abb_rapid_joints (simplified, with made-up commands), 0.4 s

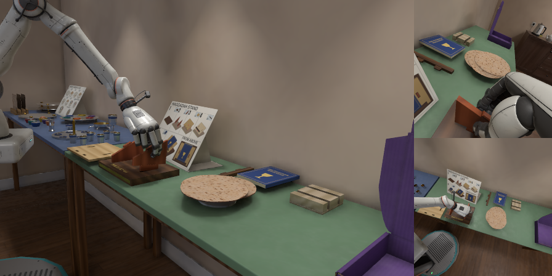R joints 2 25 115 120 -35 -41, 665 -109 102, 22 10 -97, 36 -93 -1, 8, tips 21 51 176, 34 79 178, 9 80 177, -14 61 79, -31 59 72. Torso joints 530. Base. Camera 474 -1332 419, 32 93 -20, 95 -32 4
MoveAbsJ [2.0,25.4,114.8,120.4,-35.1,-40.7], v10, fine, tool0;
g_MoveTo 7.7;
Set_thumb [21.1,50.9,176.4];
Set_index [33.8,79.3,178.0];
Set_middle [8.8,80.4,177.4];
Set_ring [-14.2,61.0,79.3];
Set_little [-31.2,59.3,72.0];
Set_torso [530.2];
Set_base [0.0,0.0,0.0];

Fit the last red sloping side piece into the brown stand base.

MoveAbsJ [3.2,25.3,118.5,107.0,-30.4,-28.1], v150, fine, tool0;
g_MoveTo 0.0;
Set_thumb [23.1,64.9,172.4];
Set_index [31.8,72.9,176.1];
Set_middle [8.9,74.3,175.3];
Set_ring [-14.4,61.4,79.0];
Set_little [-30.6,59.3,72.0];
Set_base [0.1,-0.1,0.0];
